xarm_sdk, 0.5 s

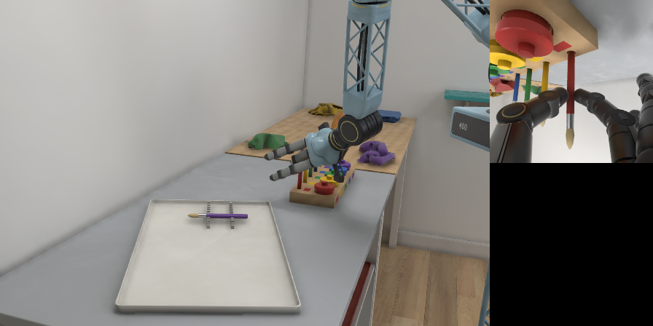R 512 -292 109, 26 -78 -57, 96 29 3, 6, tips 0 -16 175, 30 100 175, 0 13 178, -30 103 173. Base. Camera 962 1181 510, -18 -95 -25, -98 18 4
arm.set_servo_cartesian([511.7, -291.6, 108.8, 176.8, 55.5, 104.3])
arm.set_gripper_position(33)
arm.move_thumb(0.0, -16.4, 175.2)
arm.move_index(30.3, 99.5, 174.9)
arm.move_middle(0.0, 12.8, 177.8)
arm.move_ring(-30.3, 103.2, 173.3)
base.move(0.0, 0.0, 0.0)

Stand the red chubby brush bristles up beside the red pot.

arm.set_servo_cartesian([511.8, -291.8, 92.7, 177.1, 55.4, 104.6])
arm.set_gripper_position(0)
arm.move_thumb(0.0, -10.9, 173.2)
arm.move_index(30.3, 99.2, 175.0)
arm.move_middle(0.0, 1.2, 172.8)
arm.move_ring(-30.3, 108.8, 169.3)
